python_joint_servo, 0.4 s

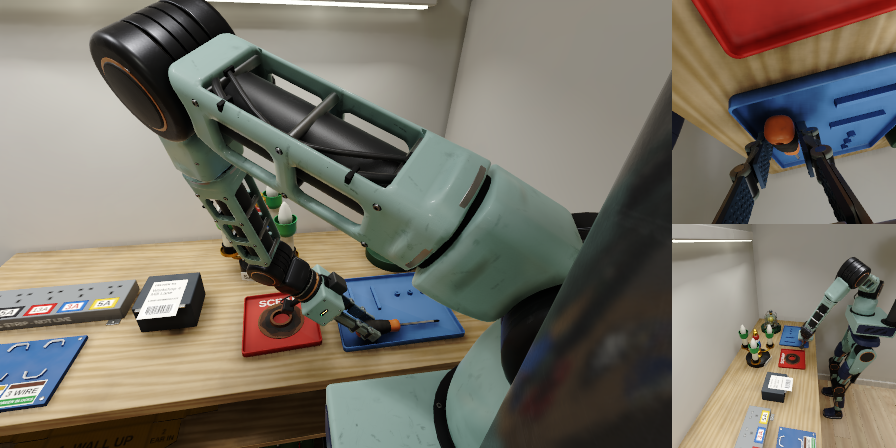R joints -57 65 -25 112 -19 36 -34, 380 39 33, 4 -69 -72, 100 5 1, 32. Torso joints 454. Base. Camera -87 187 580, 85 -13 -51, -14 -99 2
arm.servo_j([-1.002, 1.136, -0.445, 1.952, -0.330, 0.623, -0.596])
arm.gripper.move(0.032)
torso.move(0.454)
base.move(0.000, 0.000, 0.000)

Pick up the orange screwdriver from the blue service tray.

arm.servo_j([-0.832, 0.812, -0.414, 2.163, -0.361, 0.468, -0.771])
arm.gripper.move(0.000)
